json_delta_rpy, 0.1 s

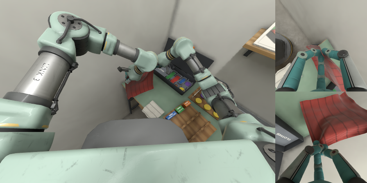R 612 -143 1023, 32 46 -83, 18 83 53, 17, tips 0 14 138, -21 6 135, -1 -14 141. L 513 37 1021, 32 46 -83, 73 44 52, 0, tips 0 10 144, 3 -4 142, -7 -4 143. Base. Head -3 56. Camera 98 -6 1492, 55 -3 -83, -5 -100 0

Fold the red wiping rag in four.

{"right": {"position": {"x": -3.2, "y": -2.9, "z": 4.3}, "rotation": {"roll": -0.5, "pitch": 0.0, "yaw": 0.5}, "grip": 0.29}, "left": {"position": {"x": -5.5, "y": -3.7, "z": 6.0}, "grip": 0.14}}
